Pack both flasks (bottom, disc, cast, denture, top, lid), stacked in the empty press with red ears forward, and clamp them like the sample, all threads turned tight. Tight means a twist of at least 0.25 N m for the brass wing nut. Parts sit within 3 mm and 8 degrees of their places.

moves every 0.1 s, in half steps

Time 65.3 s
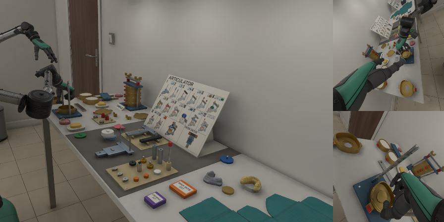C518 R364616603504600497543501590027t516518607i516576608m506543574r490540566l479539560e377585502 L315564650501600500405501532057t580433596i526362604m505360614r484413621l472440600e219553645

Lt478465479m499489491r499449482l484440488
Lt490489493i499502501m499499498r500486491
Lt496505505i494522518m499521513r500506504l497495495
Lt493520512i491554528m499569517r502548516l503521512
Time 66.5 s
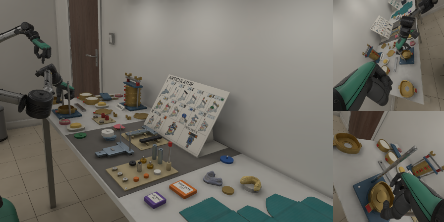C518 R364614602504600497543501590027t516518607i516576608m506543574r490540566l479539560e377585502 L316564649501600500405501530000t522455581i517451625m506456575r490460567l478462560e220553645

R499442498 L541504462501484493500t499501499
R499420498 L561506443500478491500i500501500
R501404497e506452517 L576508432499474489500
R504396494e507446514 L579508430499472489500
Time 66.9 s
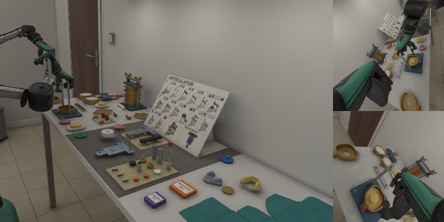C518 R365597602504600497543501590027t516518607i516576608m506543574r490540566l479539560e378578505 L330566638508600500401507514000t521456580i517453624m506456574r490460567l478462560e224552646

R509396482500496500500e506450504 L579508430499472489500e546474504
R516400463500492500500 L579508430501472488500
R529414441501488502500 L578508428501472488500
R538436423501484502500 L580510427501472488500
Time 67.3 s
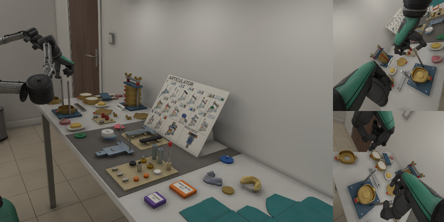C518 R369577593504600498537501593027t516518607i516576608m506543574r490540566l479539560e380570502 L347568623514599503401515494000t521456580i517453624m506456574r490460567l478462560e236546647

R546456413499482503500 L581510429501472488500e580466490
R548472407499480503500 L579512430501472488500e587464482
R549482405499480503500 L576522432499472489500e591468476
R550486402499480503500 L571540436499474489500e590482474
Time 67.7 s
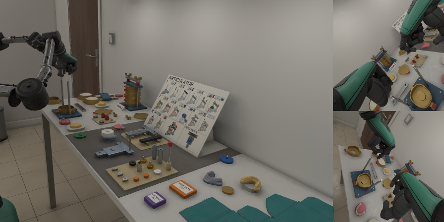C518 R380571573502600498524501597027t516518607i516576608m506543574r490540566l479539560e381570484 L364572609521598506406522475000t521456580i517453624m506456574r490460567l478462560e254539643

R550484402500480504500 L559560447500478491500e580498477
R551484404500480504500 L543580461501484493500e567516483
R549482405499480503500 L528592475500488496500e547526492
R549484405499480503500e488498461 L512600488e530536498
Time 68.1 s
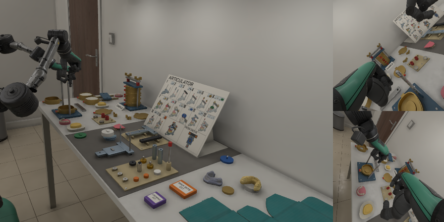C518 R390568553500600499509501600027t516518607i516576608m506543574r490540566l479539560e378571466 L373589601524597509410525465000t521456580i517453624m506456574r490460567l478462560e269541640

R545486414499482503500e480494445 L503604496499498498500e521542506
R535490431501486502500 L500602500e516546506
R525490447500490500500 L497586499e512542505
R517494463498492501500 L497562499e512530501
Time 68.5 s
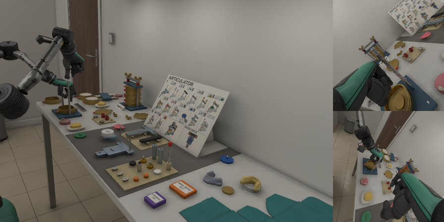C518 R398566539499600499499501600027t516518607i516576608m506543574r490540566l479539560e375570457 L373609601524597508410526464000t521456580i517453624m506456574r490460567l478462560e273550641

R513494476 L498538501
L500522500
L500514500
L500508500
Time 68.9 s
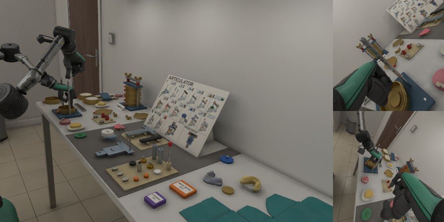C518 R399566537499600499498501600027t516518607i516576608m506543574r490540566l479539560e374569456 L373614601524597508410526464000t521456580i517453624m506456574r490460567l478462560e274553641

L498504501
L498502501
hold
L500500500
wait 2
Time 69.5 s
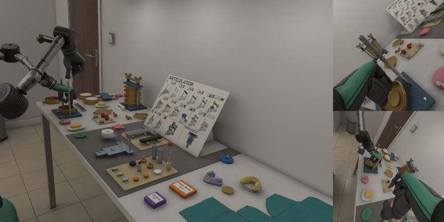C518 R399566537499600498498502600027t516518607i516576608m506543574r490540566l479539560e374569456 L373615601524597508410526464000t521456580i517453624m506456574r490460567l478462560e274554641

L499510498502500499500
L499522498
L497526499
L497520499
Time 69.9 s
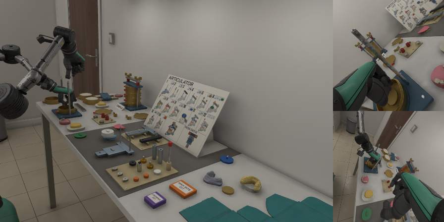C518 R399566537499600498498502600027t516518607i516576608m506543574r490540566l479539560e374569456 L373618601525596509410526464000t521456580i517453624m506456574r490460567l478462560e275556641

L497516499
L499512498
L500508500
L500504500
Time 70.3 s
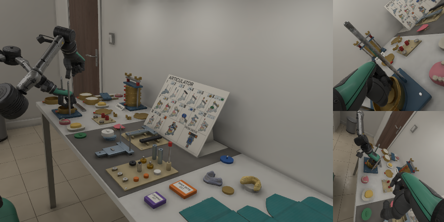C518 R399566537499600498498502600027t516518607i516576608m506543574r490540566l479539560e374569456 L373621601525596509410526464000t521456580i517453624m506456574r490460567l478462560e275558641

L498502501
L496500500
L494500501e496494502
L494500501e496494502
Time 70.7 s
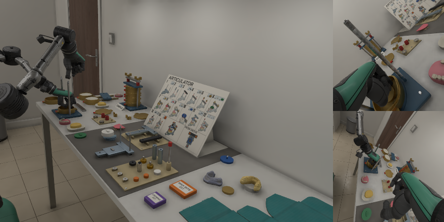C518 R399566537499600498498502600027t516518607i516576608m506543574r490540566l479539560e374569456 L372621601525596509410526464000t521456580i517453624m506456574r490460567l478462560e275557641

L495498503e495496503
L496498502
L496500500
L496500500
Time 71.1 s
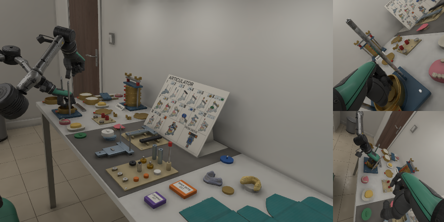C518 R399566537499600498498502600027t516518607i516576608m506543574r490540566l479539560e374569456 L371621601525596509410526464000t521456580i517453624m506456574r490460567l478462560e274557641

L498494501
L500488500
L500478500
L500470500
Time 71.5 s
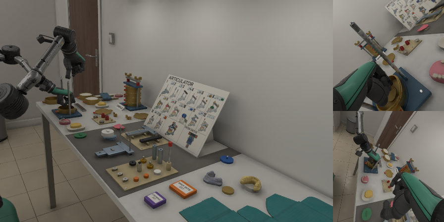C518 R399566537499600498498502600027t516518607i516576608m506543574r490540566l479539560e374569456 L371619602525596509410526464000t521456580i517453624m506456574r490460567l478462560e273556642

L500472500
L499480498
L499488498
L498492501
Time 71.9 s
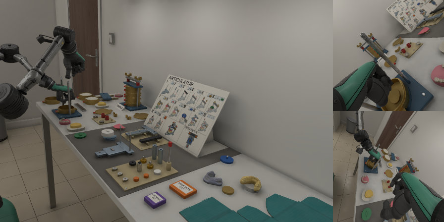C518 R399566537499600498498502600027t516518607i516576608m506543574r490540566l479539560e374569456 L371615601525596509410526464000t521456580i517453624m506456574r490460567l478462560e272554642

L498494501
L500496500
hold
hold
hold
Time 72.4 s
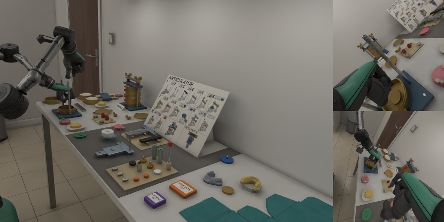C518 R399566537499600498498502600027t516518607i516576608m506543574r490540566l479539560e374569456 L371614601525596509410526464000t521456580i517453624m506456574r490460567l478462560e272554642

R500506500500506500500t499495504i499505504 L500480500e496484500
R499514503500514500500t499492508i499508508 L500456500e494470496
R498522505500524500500 L500430500
R496528506497532499500 L498414501
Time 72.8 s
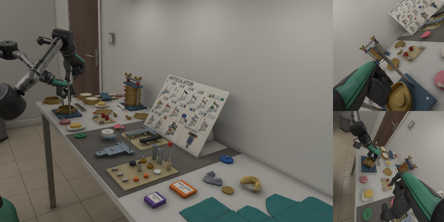C518 R399568538499600498508502600037t515511614i515584615m506543574r490540566l479539560e373569453 L371606601525596509410527464000t521456580i517453624m506456574r490460567l478462560e271549641

R497534508497536499500t500498502i500501501 L498402501
R498534510496536497500e492500488 L499396503500502500500e479454494
R497534508496536497500e489500483 L491396509500504500500e469456495
R497534508499536498500 L478400519499508503500e457466503
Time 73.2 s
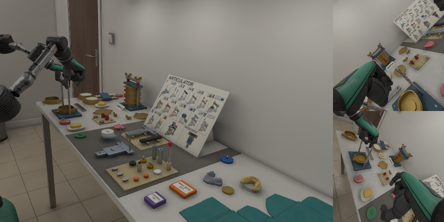C518 R398575539499600496530504595040t515509616i515584616m506543574r490540566l479539560e370570450 L371587602525596509410527465000t521456580i517453624m506456574r490460567l478462560e266540641

R497532508499538498500 L460414537501514506500e437480513
R497532508497538499500 L445430551499520507500
R498532510497536499500 L432452562500522509500
R498534510496536497500 L424472568499526512500
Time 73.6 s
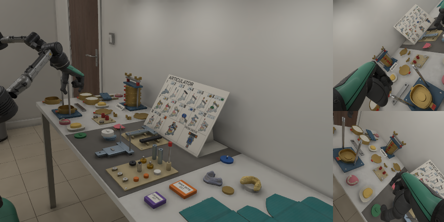C518 R398582541499600495555505583040t515509616i515585616m506543574r490540566l479539560e370570448 L361571610522597506406523475000t521456580i517453624m506456574r490460567l478462560e250539644

R499534507496536497500 L423484571499528512500
R497534508497536499500 L422490572499528512500
R497534508497536499500 L422492572501526511500e426530503
R498534510497536499500 L422492572501526511500e432524498
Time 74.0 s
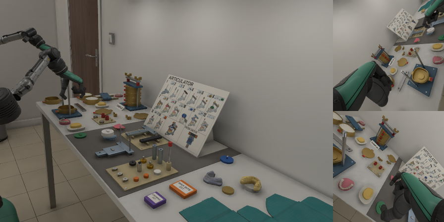C518 R398590543499600493578505563040t515509616i515585616m506543574r490540566l479539560e371572451 L342567627515599502401515497000t521456580i517453624m506456574r490460567l478462560e232547647

R499534507496536497500 L423492571499528512500
R499532507498536496500 L422492574500528513500
R500534509497536499500 L422492574502528513500
R498534510497536499500 L425492570501526511500
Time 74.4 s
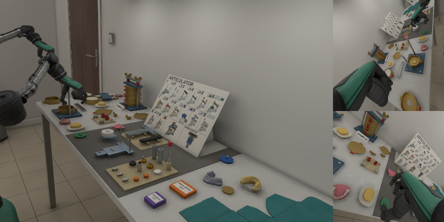C518 R397598544498600492592505540040t515509616i515585616m506543574r490540566l479539560e374576457 L325565642507600500402507517000t521456580i517453624m506456574r490460567l478462560e221552645

R497534508497536499500 L437494558501522511500
R497534508496536497500 L450494544500518509500
R499534507496536497500 L464496531499514507500
R499534507497538499500 L476498523500510504500
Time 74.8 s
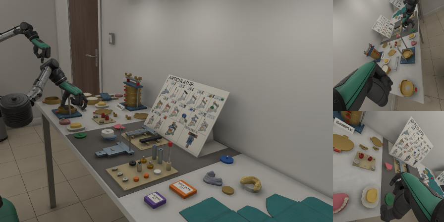C518 R397604546498600491598504518040t515509616i515585616m506543574r490540566l479539560e376580465 L314564651502600500404502529000t521456580i517453624m506456574r490460567l478462560e218554645

R500534509497536499500e511508537 L488498512
R498534510497536499500e512494534 Le499494498
R497534508497536499500e513478531
R497532508497536499500e513462531
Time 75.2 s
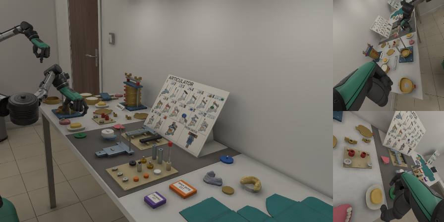C518 R396612548496599490599503487040t515509616i515585616m506543574r490540566l479539560e378579472 L312564653501600500405501532000t521456580i517453624m506456574r490460567l478462560e218553645

R499532507497536499500e513458531
R499530507497534499500e511464532
R499524507497526499500e508474525
R500514504499518498500e504484518
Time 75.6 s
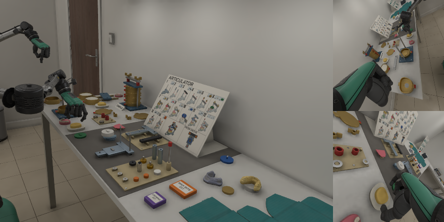C518 R396619549494599489593501464040t515509616i515585616m506543574r490540566l479539560e381572479 L312564653501600500405501532000t521456580i517453624m506456574r490460567l478462560e218553645

R499508503500510500500e502490513
R498506501500506500500e501492506
Re501490502
R500502500500502500500
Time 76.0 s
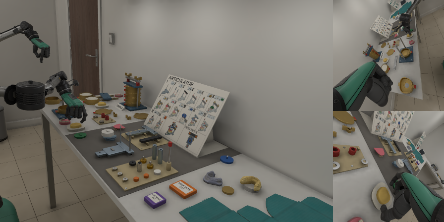C518 R396620550494599489591501459040t515509616i515585616m506543574r490540566l479539560e381570480 L312564653501600500405501532000t521456580i517453624m506456574r490460567l478462560e218553645

Re501490502
hold
hold
hold
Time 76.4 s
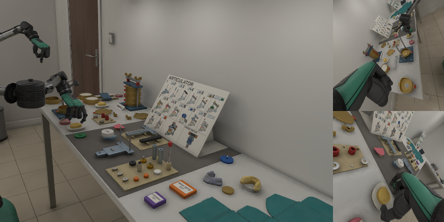C518 R396620550494599489591501458040t515509616i515585616m506543574r490540566l479539560e381569480 L312564653501600500405501532000t521456580i517453624m506456574r490460567l478462560e218553645

R499508498502500499500e500492496
R498516496503500496500e500490496
R498520496e500494496
R499520498e500498500
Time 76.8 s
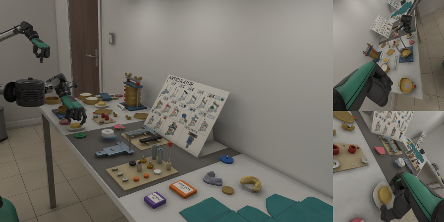C518 R396623549496599490591500458040t515509616i515585616m506543574r490540566l479539560e381567480 L312564653501600500405501532000t521456580i517453624m506456574r490460567l478462560e218553645

R499516498e500498500
R500514500
R500510500
R500506500
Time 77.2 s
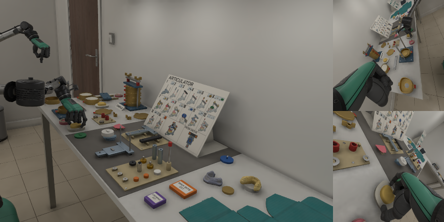C518 R396626549496599490591500458040t515509616i515584616m506543574r490540566l479539560e381567480 L312564653501600500405501532000t521456580i517453624m506456574r490460567l478462560e218553645

hold
R499506498500500500500 L500500500
hold
hold
R499508498t501506493i501494493
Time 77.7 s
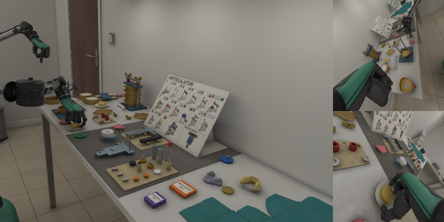C518 R396626549496599491591500458040t515509615i515585616m506543574r490540566l479539560e381567480 L312564653501600500405501532000t521456580i517453624m506456574r490460567l478462560e218553645

R499510498
R500510500t501505493i501495493
R500504500t500503496i500496497
R500502500t501505498i500501500
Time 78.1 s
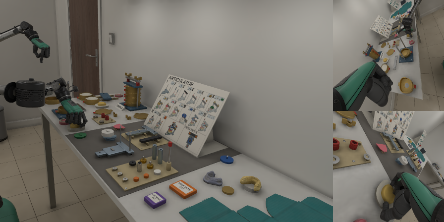C518 R396628549496599490591500458030t516516607i516578608m506543574r490540566l479539560e381568480 L312564653501600500405501532000t521456580i517453624m506456574r490460567l478462560e218553645

Ri500501501
R500500500t500501500i500498499
Rt500502500i501493498m500500498r500500498l500500498
Rt499505499i501491497m500500497r500500497l501500497
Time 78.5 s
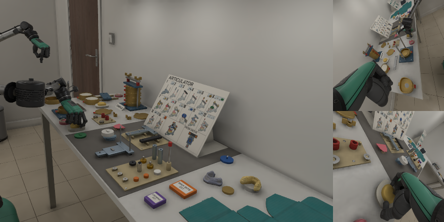C518 R396628549496599490591500458028t516517607i516577607m506543573r490540565l479539559e381568480 L312564653501600500405501532000t521456580i517453624m506456574r490460567l478462560e218553645

Rt500506499i501493498m500500497
Rt500507498i501493498m500500497r500500497l501501497
Rm500500497r500500497
Rt501507498m500500497l500500498
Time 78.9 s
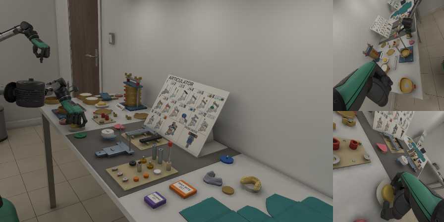C518 R396628549496599490591500458027t516518607i516577607m506543569r490540562l479540555e381568480 L312564653501600500405501532000t521456580i517453624m506456574r490460567l478462560e218553645

R500488500m500500497r500500497l500500498
R498474501
R495452504500496500500m500500497r500501497l500501498e500466500
R494434510500490500500e499442503
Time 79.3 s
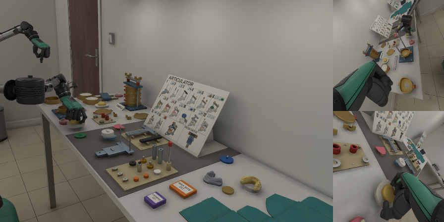C518 R396622550496599490592500460027t516518607i516577607m506544566r490540558l479540553e381565480 L312564653501600500405501532000t521456580i517453624m506456574r490460567l478462560e218553645

R486414522500482500500e496422506
R478406533500472500500m500501498r500501498l500501498e491414513
R476406541500466500500e487420515
R474412542500464500500e489444514
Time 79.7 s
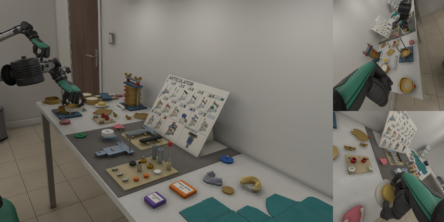C518 R392603557498599490598500480028t516518607i516577607m506544563r490541556l478541551e379549482 L312564653501600500405501532000t521456580i517453624m506456574r490460567l478462560e218553645

R472420543500464500500m500501499r500502499e491462513
R472426543500462500500
R473428544500462500500
R475428544500464500500
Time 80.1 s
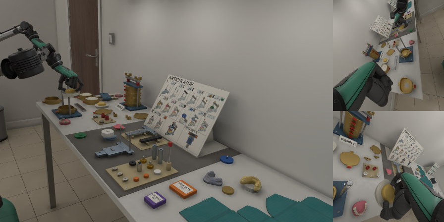C518 R386587566501599489600500507028t516518607i516577607m506545563r490543556l478541551e378542485 L312564653501600500405501532000t521456580i517453624m506456574r490460567l478462560e218553644

R475432544500464500500
R474434542500462500500
R474442542500462500500e490476516
R474448542502464499500e490478516
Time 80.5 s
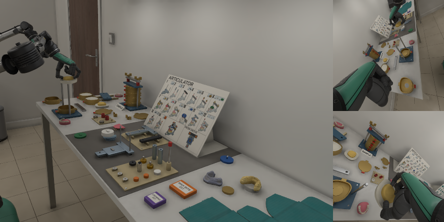C518 R381574576504599489594500534028t516518607i516577607m506545563r490543556l478541551e376537489 L312564653501600500405501532000t521456580i517453624m506456574r490460567l478462560e218553644

R475456544501464502500e493484517
R475460544501462502500
R472470543502462499500
R472478543502464499500
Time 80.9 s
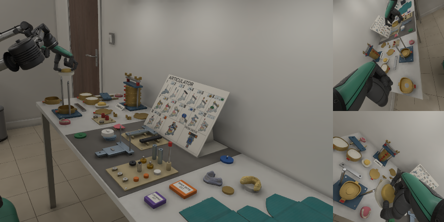C518 R375567585506599491581501558028t516518607i516577607m506545563r490543556l478541551e375534493 L312564653501600500405501532000t521456580i517453624m506456574r490460567l478462560e218553644

R475486544500464500500
R475494544500464500500
R473504544501464502500
R474514542503464501500
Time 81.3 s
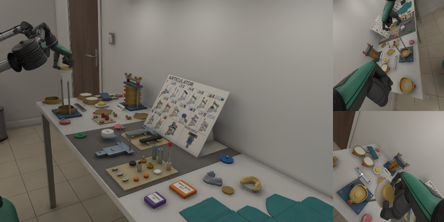C518 R369567595508599492563501578028t516518607i516577607m506545563r490543556l478541551e375535498 L312564653501600500405501532000t521456580i517453624m506456574r490460567l478462560e218553644

R476536541502464499500
R477560540500466500500
R482584531501474502500
R491600518503484501500
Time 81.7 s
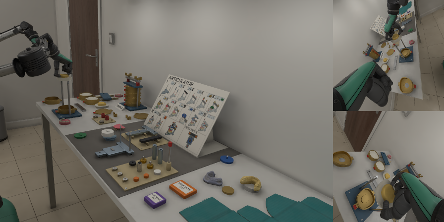C518 R365578602509599494546501589028t516518607i516577607m506545563r490543556l478541551e376542502 L312564653501600500405501532000t521456580i517453624m506456574r490460567l478462560e218553644

R496608506
R498608501e510538497
R499606498
R500598500
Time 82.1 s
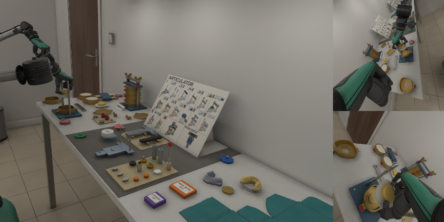C518 R365601603509599495543501590028t516518607i516577607m506545563r490543556l478541551e379552502 L312564653501600500405501532000t521456580i517453624m506456574r490460567l478462560e218553644

R500576500
R500550500
R501530497
R499518498
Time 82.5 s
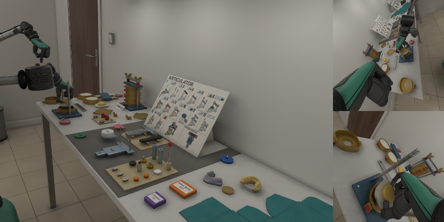C518 R365615602509599495543501590028t516518607i516577607m506545563r490543556l478541551e380558502 L312564653501600500405501532000t521456580i517453624m506456574r490460567l478462560e218553644

R500508500
R500504500
R500502500
R499502498
